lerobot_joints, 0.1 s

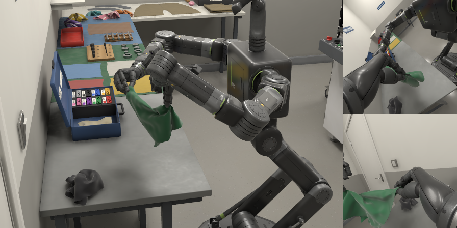R joints 95 36 -93 103 11 -12 135, 534 69 1151, 5 91 -41, 88 15 44, 0, tips 16 41 125, 24 50 126, 6 46 125, -10 43 56, -22 42 51. L joints 99 56 -62 78 134 -104 -58, 422 278 1188, -4 -17 -98, 17 97 -18, 0, tips 15 -37 126, 24 -49 125, 8 -52 127, -10 -43 56, -22 -42 51. Torso joints 289. Base. Camera 679 1623 1808, -18 -88 -44, -98 20 -1
{"right_j1.pos": 95.3, "right_j2.pos": 36.3, "right_j3.pos": -92.7, "right_j4.pos": 103.0, "right_j5.pos": 10.6, "right_j6.pos": -11.9, "right_j7.pos": 134.8, "right_grip.pos": 0, "right_thumb_x.pos": 16.0, "right_thumb_y.pos": 40.6, "right_thumb_z.pos": 125.0, "right_index_x.pos": 23.8, "right_index_y.pos": 50.0, "right_index_z.pos": 125.6, "right_middle_x.pos": 6.2, "right_middle_y.pos": 46.5, "right_middle_z.pos": 125.1, "right_ring_x.pos": -10.0, "right_ring_y.pos": 42.9, "right_ring_z.pos": 55.8, "right_little_x.pos": -21.9, "right_little_y.pos": 42.1, "right_little_z.pos": 50.8, "left_j1.pos": 98.8, "left_j2.pos": 56.4, "left_j3.pos": -62.3, "left_j4.pos": 78.5, "left_j5.pos": 134.4, "left_j6.pos": -104.2, "left_j7.pos": -57.6, "left_grip.pos": 0, "left_thumb_x.pos": 14.6, "left_thumb_y.pos": -36.8, "left_thumb_z.pos": 126.5, "left_index_x.pos": 24.0, "left_index_y.pos": -48.7, "left_index_z.pos": 125.2, "left_middle_x.pos": 8.3, "left_middle_y.pos": -51.8, "left_middle_z.pos": 127.0, "left_ring_x.pos": -10.0, "left_ring_y.pos": -43.0, "left_ring_z.pos": 55.7, "left_little_x.pos": -21.9, "left_little_y.pos": -42.0, "left_little_z.pos": 50.8, "t1.pos": 288.7, "forward.pos": 0.0, "left.pos": 0.0, "turn_left.pos": 0.0}

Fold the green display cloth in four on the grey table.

{"right_j1.pos": 101.8, "right_j2.pos": 36.6, "right_j3.pos": -98.5, "right_j4.pos": 103.5, "right_j5.pos": 12.9, "right_j6.pos": -10.0, "right_j7.pos": 133.1, "right_grip.pos": 0, "right_thumb_x.pos": 17.0, "right_thumb_y.pos": 62.6, "right_thumb_z.pos": 116.0, "right_index_x.pos": 20.1, "right_index_y.pos": 36.8, "right_index_z.pos": 119.8, "right_middle_x.pos": 5.0, "right_middle_y.pos": 37.0, "right_middle_z.pos": 119.9, "right_ring_x.pos": -10.1, "right_ring_y.pos": 43.2, "right_ring_z.pos": 55.7, "right_little_x.pos": -21.5, "right_little_y.pos": 42.1, "right_little_z.pos": 50.8, "left_j1.pos": 98.8, "left_j2.pos": 56.2, "left_j3.pos": -62.3, "left_j4.pos": 78.4, "left_j5.pos": 134.3, "left_j6.pos": -104.1, "left_j7.pos": -57.6, "left_grip.pos": 0, "left_thumb_x.pos": 17.6, "left_thumb_y.pos": -65.9, "left_thumb_z.pos": 115.5, "left_index_x.pos": 20.1, "left_index_y.pos": -37.4, "left_index_z.pos": 120.3, "left_middle_x.pos": 5.3, "left_middle_y.pos": -38.8, "left_middle_z.pos": 120.0, "left_ring_x.pos": -10.4, "left_ring_y.pos": -42.6, "left_ring_z.pos": 55.9, "left_little_x.pos": -21.5, "left_little_y.pos": -42.0, "left_little_z.pos": 50.8, "t1.pos": 288.7, "forward.pos": 0.0, "left.pos": 0.0, "turn_left.pos": 0.0}
